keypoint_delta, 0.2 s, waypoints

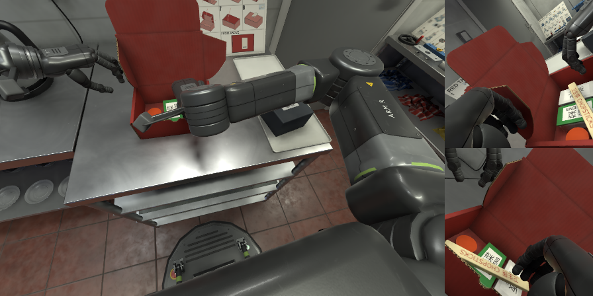R -88 358 332, -11 95 28, -35 -30 89, 32, tips 15 23 124, 21 70 125, 4 70 125, -12 70 122, -28 73 109. L -284 320 384, 33 90 29, -68 43 -60, 26, tips 15 -27 124, 21 -67 126, 4 -69 126, -13 -68 121, -27 -70 109. Base. Head -17 52. Camera 1260, 4 86 50, 100 -5 0

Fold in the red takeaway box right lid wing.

R536491536498502493480500494t500499499i500500500m499499500r500500499 L508501482488504494490503507t500500500i500500500m500502499r500500500l500500500 B500500499
